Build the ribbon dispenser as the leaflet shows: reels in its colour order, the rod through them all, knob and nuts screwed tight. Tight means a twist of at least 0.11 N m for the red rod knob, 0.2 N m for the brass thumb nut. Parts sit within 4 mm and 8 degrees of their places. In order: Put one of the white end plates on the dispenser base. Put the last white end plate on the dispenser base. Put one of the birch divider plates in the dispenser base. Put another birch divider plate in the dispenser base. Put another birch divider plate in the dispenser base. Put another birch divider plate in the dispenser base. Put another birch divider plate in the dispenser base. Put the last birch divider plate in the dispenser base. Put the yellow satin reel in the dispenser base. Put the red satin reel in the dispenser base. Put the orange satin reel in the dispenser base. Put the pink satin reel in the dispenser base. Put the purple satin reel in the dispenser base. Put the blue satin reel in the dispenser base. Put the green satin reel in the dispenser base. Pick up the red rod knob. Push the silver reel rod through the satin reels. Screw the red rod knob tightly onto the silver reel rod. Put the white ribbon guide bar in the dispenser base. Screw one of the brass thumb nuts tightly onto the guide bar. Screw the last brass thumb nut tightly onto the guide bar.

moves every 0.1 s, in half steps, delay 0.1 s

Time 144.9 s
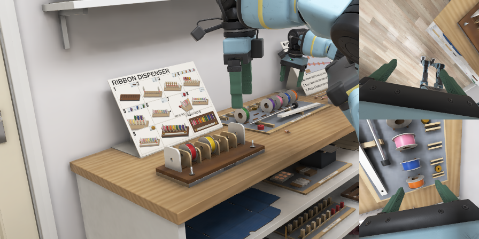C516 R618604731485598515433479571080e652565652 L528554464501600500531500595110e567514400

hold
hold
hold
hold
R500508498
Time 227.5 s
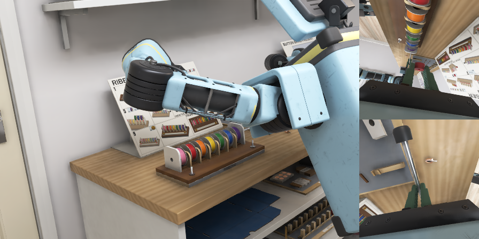C516 R574617631485598486567500426009e659574639 L505578581552570549432500573023e479543477

R493500493
R486500486
R475500476
R468500471
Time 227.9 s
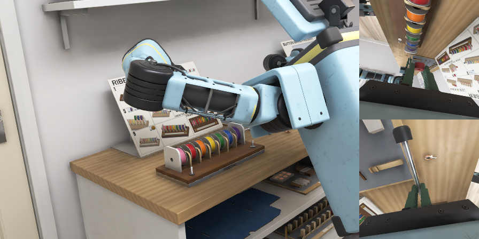C516 R570617628485598486567500426009e656574638 L505578581552570549432500573023e479543477

R471500474
R482498483
R491498493
hold
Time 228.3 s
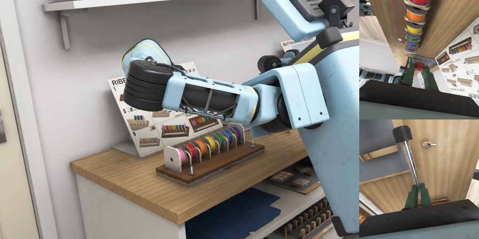C516 R566617624485598486567500426009e651574638 L505578581552570549432500573023e479543477

hold
hold
R493500493
R486500486
R475500476e475492494
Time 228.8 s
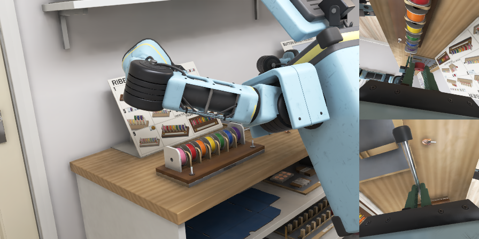C516 R564617623485598486567500426009e649574637 L505578581552570549432500573023e479543477

R468498471
R469498474
R478500481
hold
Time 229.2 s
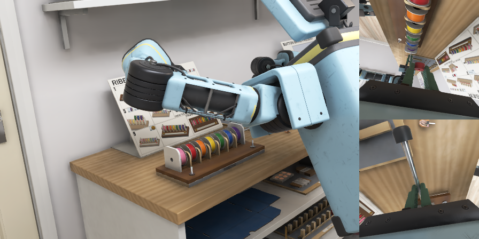C516 R558617617485598486567500426009e643572636 L505578581552570549432500573023e479543477

hold
R500498500
hold
hold
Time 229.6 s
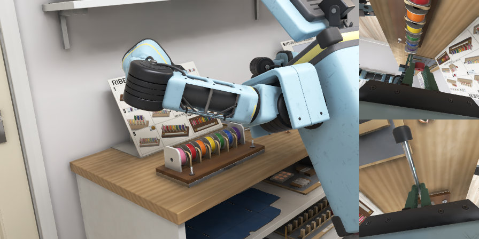C516 R558617617485598486567500426009e642572635 L505578581552570549432500573023e479543477

hold
R491500491
R478500481
R464500467
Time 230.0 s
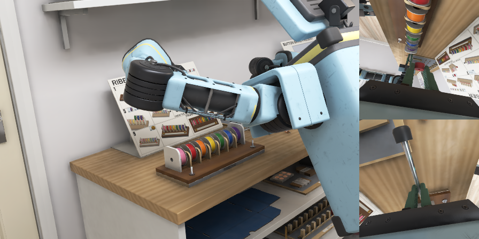C516 R557617616485598486567500426009e642572635 L505578581552570549432500573023e479543477

R453498457
R448498454
R449498457
R461500464
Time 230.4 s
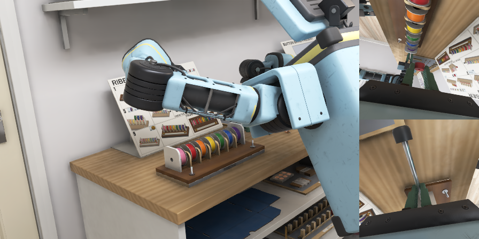C516 R546617607485598486567500426009e631572631 L505578581552570549432500573023e479543477

R473500474
R487498488
R497498495
hold
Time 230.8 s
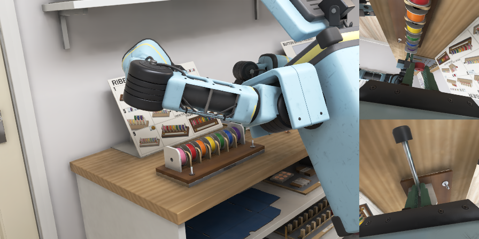C516 R542617602485598486567500426009e625572628 L505578581552570549432500573023e479543477

R500500500
R500500500500500500533
hold
hold
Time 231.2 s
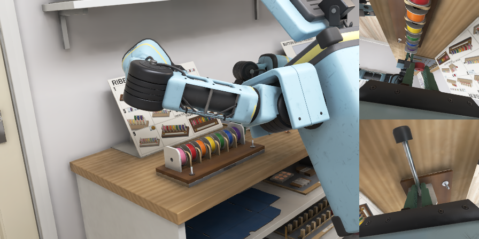C516 R542617602485598486567500426026e625572628 L505578581552570549432500573023e479543477

hold
hold
hold
hold
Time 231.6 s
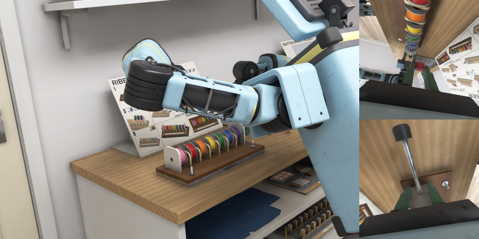C516 R542617602485598486567500426042e625572628 L505578581552570549432500573023e479543477

R507500507
R516500514
R529502526
R543502538
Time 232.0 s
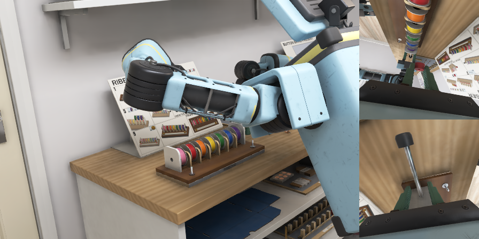C516 R544617604485598486567500426042e627572629 L505578581552570549432500573023e479543477

R557502552
R565502557
R559504553
R550502545
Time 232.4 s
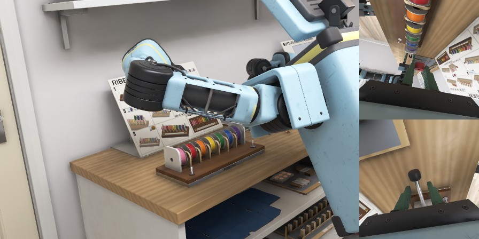C516 R558618617484598486567500426042e642573635 L505578581552570549432500573023e479543477

R534500531
R522500519
R509500507
hold
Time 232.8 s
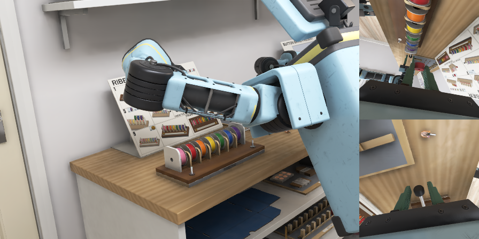C516 R563618621485598486567500426042e648574637 L505578581552570549432500573023e479543477

R500500500
hold
hold
R500500502
R499500504500500500472
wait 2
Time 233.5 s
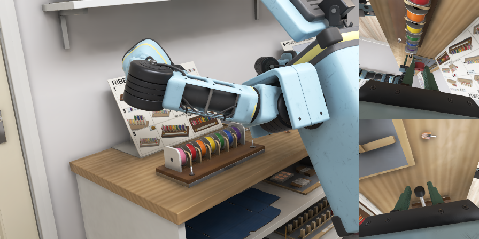C516 R563618622485598486567500426041e648573637 L505578581552570549432500573023e479543477

hold
hold
R495500495
R486500488
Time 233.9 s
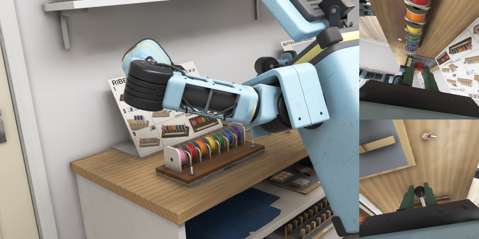C516 R563618622485598486567500426025e648573637 L505578581552570549432500573023e479543477

R475500478
R470500472
R473500474
R480500483
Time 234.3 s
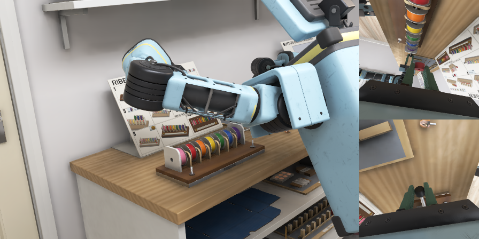C516 R558618617485598486567500426025e642573635 L505578581552570549432500573023e479543477

R491500493
hold
hold
R493500493
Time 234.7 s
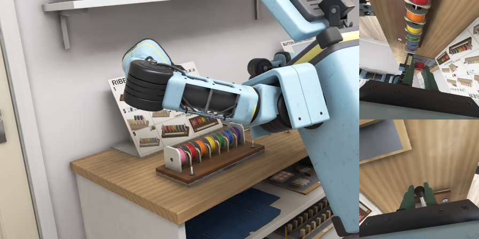C516 R556618615485598486567500426025e640573635 L505578581552570549432500573023e479543477

R484500486
R473500476
R468500471
R471500474
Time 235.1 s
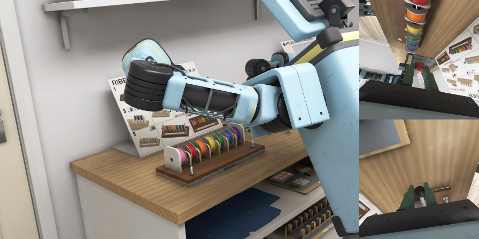C516 R552618612485598486567500426025e635573633 L505578581552570549432500573023e479543477

R480500481
R489500490
hold
hold
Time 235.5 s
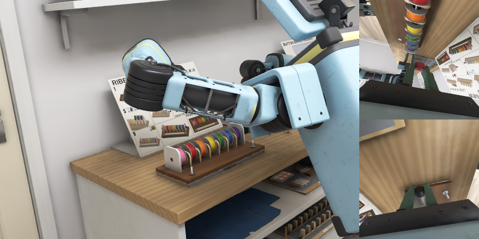C516 R548617608485598486567500426025e632573631 L505578581552570549432500573023e479543477

hold
R495500495
R487500488
R477500479
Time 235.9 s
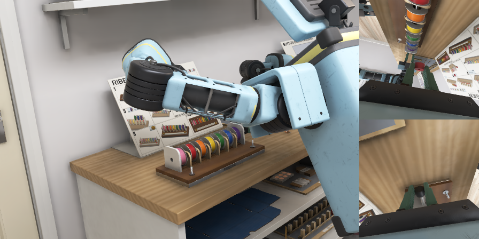C516 R547617608485598486567500426025e630573631 L505578581552570549432500573023e479543477

R469500474
R475500476
R482500485
R491500493
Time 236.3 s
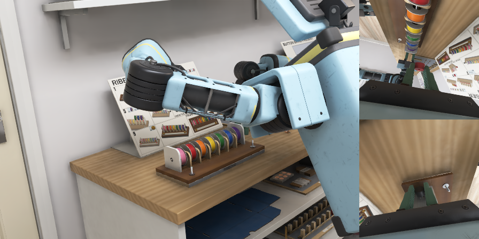C516 R542617603485598486567500426025e625572628 L505578581552570549432500573023e479543477

hold
hold
hold
hold
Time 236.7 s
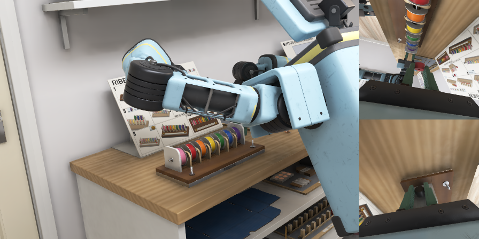C516 R541617602485598486567500426025e624572628 L505578581552570549432500573023e479543477

hold
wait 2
L498502498504504503500
L495504493507510507500
L490508486514520514500
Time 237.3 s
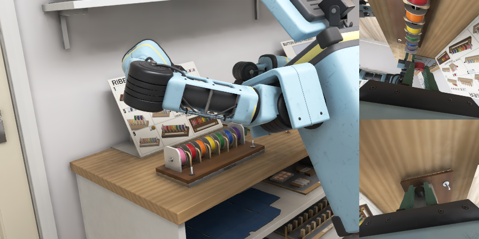C516 R541617602485598486567500426025e625572628 L504579580552570549434496575023e479544476

L484512482521530521500
L481514475528540528500
L478516471532546533500
L476514468534550533500
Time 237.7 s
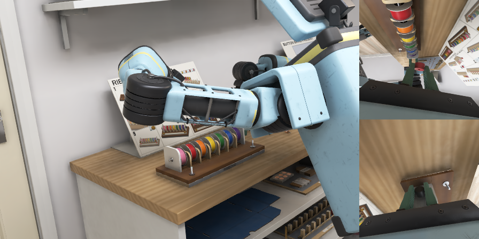C516 R541617602485598486567500426025e625572628 L500582575552570549461469587023e478552472

L474514468536552535500
L476514468536552535500
L476512468536550535500
L474510468536550535500
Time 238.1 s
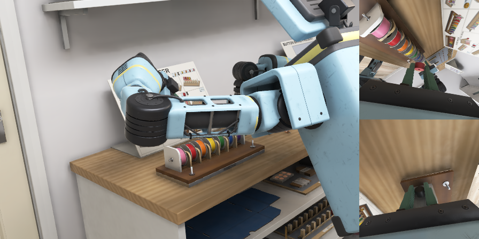C516 R541617602485598486567500426025e625572628 L495584568552571548505441581023e478562467

L474510468536552535500
L476512468536552535500
L478514469536552533500
L476514468536552533500
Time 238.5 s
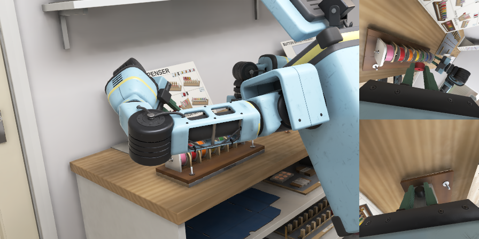C516 R541617602485598486567500426025e625572628 L490587562552570548548429551023e479571464

L476516468536550535500
L476518468536550535500
L476520468536552535500
L476524470538552535500
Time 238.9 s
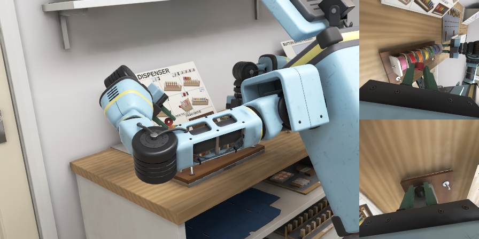C516 R541617602485598486567500426025e625572628 L484591555552571548578437508023e481580462

L476528468538552533500e511538491
L476530468536552533500
L476534468536550535500
L476538470536550535500
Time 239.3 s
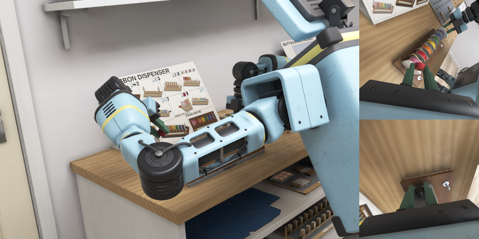C516 R541617602485598486567500426025e625572628 L479597548553570548584463461023e483589460

L476540470536550533500
L480538473530544528500
L485534478525536524500
L490524484518524517500
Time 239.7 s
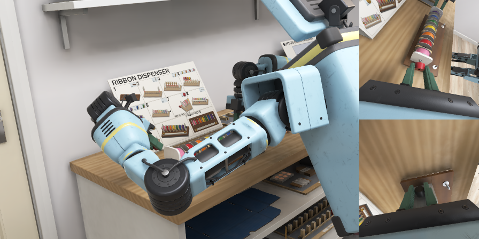C516 R541617602485598486567500426025e625572628 L475604543553570547573490432023e486596460

L493516491511514512500
L497508495
hold
L500500500500500500500
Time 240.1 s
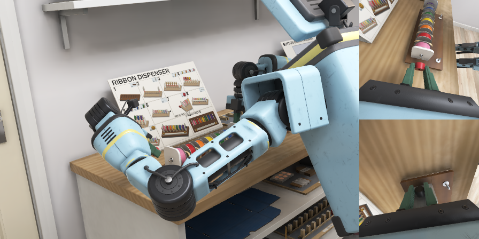C516 R541617602485598486567500426025e625572628 L474607541553571547567500425023e488600460

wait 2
L503508505
L509520507
L517536510500502500500
L524548513
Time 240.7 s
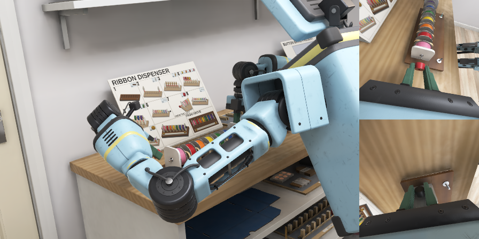C516 R541617602485598486567500426025e625572628 L476611543553571547566500425023e489602460

L524540517
L522524515
L514510512
L507506507
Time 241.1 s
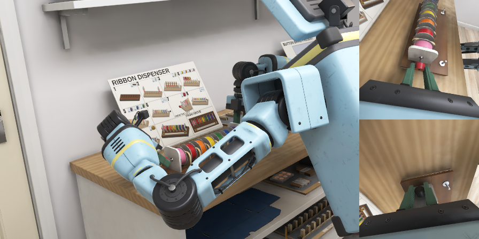C516 R541617602485598486567500426025e625572628 L480618546553571547566500425023e490605459

L503502505
L503500505
L505500505
L506500503
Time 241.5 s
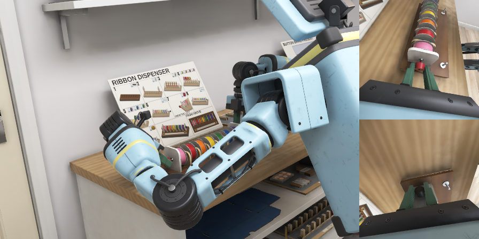C516 R541617603485598486567500426025e625572628 L481618547553571547566500425023e490605460

L506500503
hold
L504498503
hold
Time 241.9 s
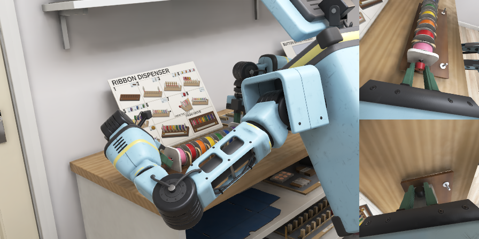C516 R542617603485598486567500426025e625573628 L481618547553571547566500425023e490605460

L504500503
hold
L504500503506500503500
L501502504527500522500
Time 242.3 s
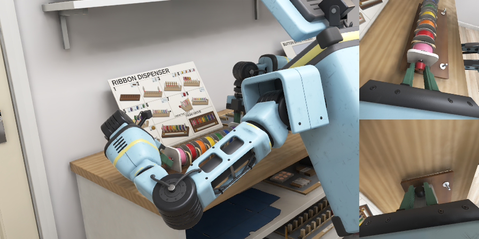C516 R541617602485598486567500426025e625572628 L482618547552571548566502425023e491606460

L498502502551500543500
L496502501561500555500e592592476
L496502501563500557500
L496502499563500557500
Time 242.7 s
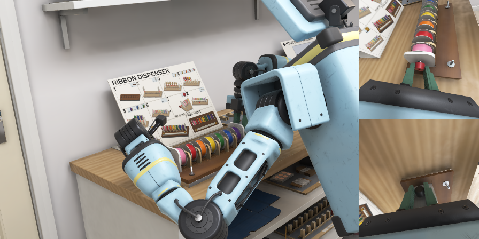C516 R541617602485598486567500426025e625572628 L482617548528559576555555437023e508624456

L496502497559500553500
L493502493536500533500
L487504488513500512500
R501502504500502500500
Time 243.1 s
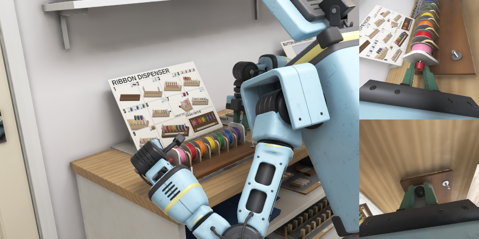C516 R541617602484598486567500426025e624573627 L481616548515540591537583458023e524635458

hold
R503502506
hold
L489504492498500500515
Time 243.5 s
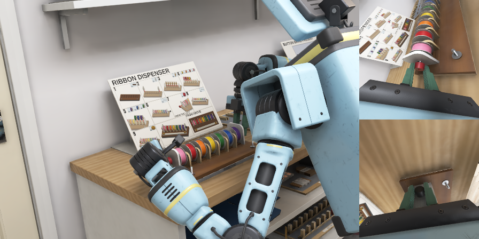C516 R541617602484598485567500426025e625573627 L481616548515540591537583458023e524635458

L491504493498500500511
L491504493
hold
hold
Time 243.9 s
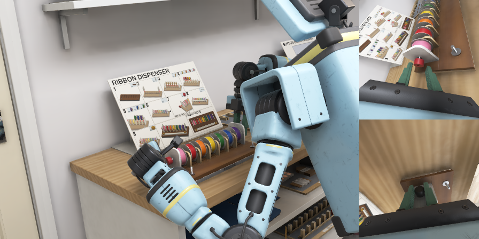C516 R541617602484598486567500425025e625573628 L480617547515540590537582457034e523635457

hold
hold
hold
R500500502505500505500 L509500507470500472500
R500500502511500510500 L516498514437500443500
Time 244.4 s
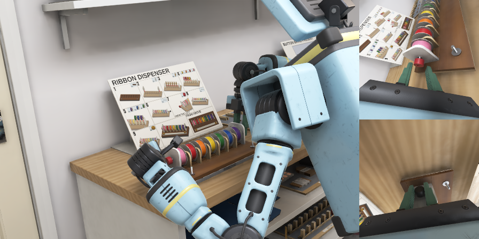C516 R541617602484598486567501426025e625573628 L480617547516542589540580455034e523635457

R500502502514500512500 L513498510424500433500
R500502502513500512500e513488508 L508500501424500433500
R500502502513500510500 L505500497428500436500
R500500502511500510500 L502498498434500440500
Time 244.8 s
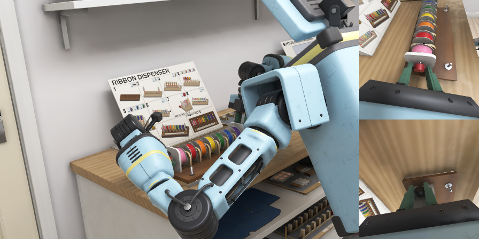C516 R541617603474597497566516426025e628571630 L483617548549570552565510425034e492608458

R500502502509500507500 L502498498444500452500
R498502500507500505500 L500498498457500464500
R500502500507500505500 L500498498464500469500e467448534
R500502500505500505500 L500500498468498469500
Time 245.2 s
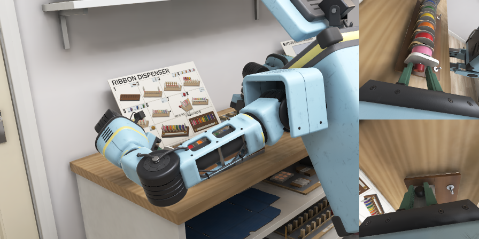C516 R541617603469595503565524428025e630570630 L483617548571566527561463430034e481590466

R500502500505500505500 L500500498468498469500
R500502500505500505500 L502502498469500474500e493534548
R500502500505500505500 L502502500471500474500
R500502500504500503500 L502502498473500474500
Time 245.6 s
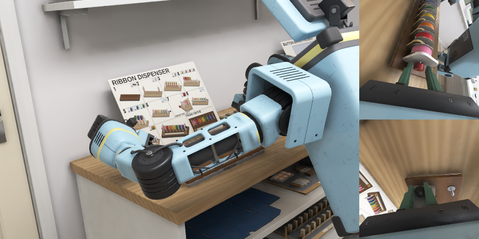C516 R541617603465593507564529429025e631570631 L483617547583554513551436442034e479595476

R500502500504500503500 L502500498473502476500e493508535
R498502500504500503500 L502500500473502476500e488486531
R500502502504500503500 L500498500482500483500e490480517
R500502502504500503500 L498500500491498493500
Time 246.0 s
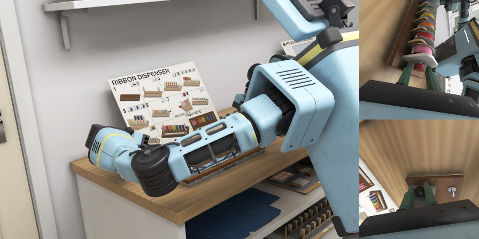C516 R541617603463592510563533430025e631570631 L483617547591541504538419455034e477594482

R500502500
hold
R500502500500500500500
hold
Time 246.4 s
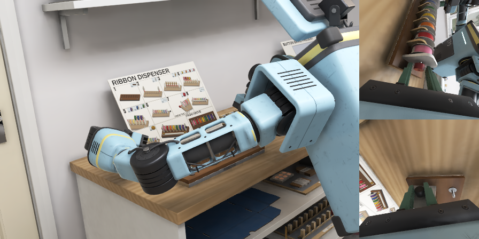C516 R541617603462592511563534430025e631570631 L483617547591541504538418457034e477594482

hold
R500502498489500490500 L500500500500500500480
R500502498479500479500 L500500502505500505500e497488494
R500502498473500474500 L499500504532500529500
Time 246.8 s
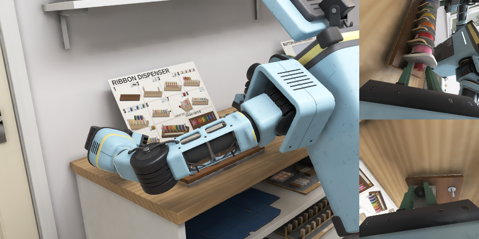C516 R541617603466594506564527428025e631570631 L483617547591541504538419456034e477594482

R500502498473502476500 L497500504557500552500
R500500498478502481500 L498498502561500555500
R500500498482502483500 L497500506552502548500
R500500498484502486500 L497498508548502545500e522344455
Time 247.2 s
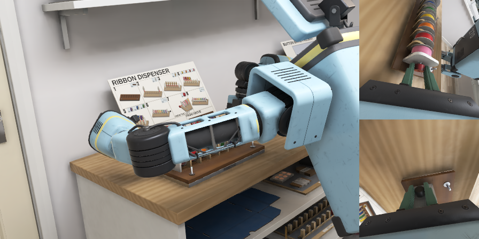C516 R541617602484598486567501426025e625572628 L483617548572565526561461430025e478569465

R500500498482502483500 L497498506554500550500e539358455
R498500498478500481500 L495498503563500555500
R498500498479500479500 L494500501565500557500
R498498498480502481500 L494500501563500555500
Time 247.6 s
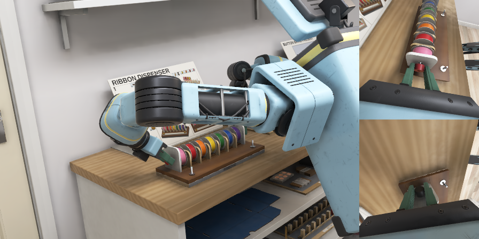C516 R542618602498596471566480428025e620573624 L483617548544569557565519426025e488545454

R498498498480502483500 L494498501557500552500
R498498500487502488500 L496498501549500543500
R500500500495502495500 L496500501538500533500
R500500500498502498500 L498500502532500529500
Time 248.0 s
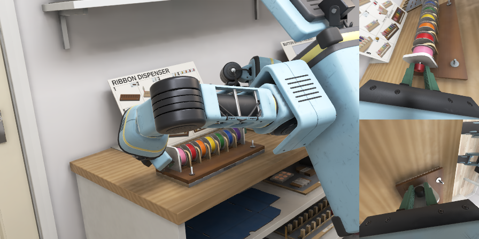C516 R542617602506592462564467430025e616574621 L482617549526556579553560440025e495548444

L498500500529498526500
L498500500529498524515
R500502502509502507500 L498500500520500517509
R499502504520502517500 Le510530487
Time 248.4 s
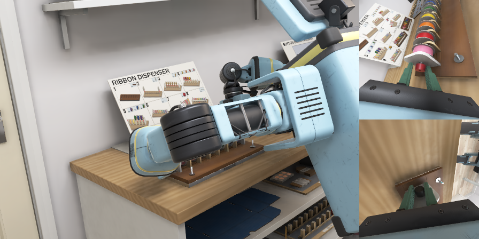C516 R542617602506592462564467430025e615574621 L482616549516542589540580455036e500559436

R499500504522502519500 L502502500486500486500e493494507
R498500502518502517500 L502502500466500469500e474462531
R498500502516502514500 L500504500453500459500
R498502502518500517500 L500502500446500452500
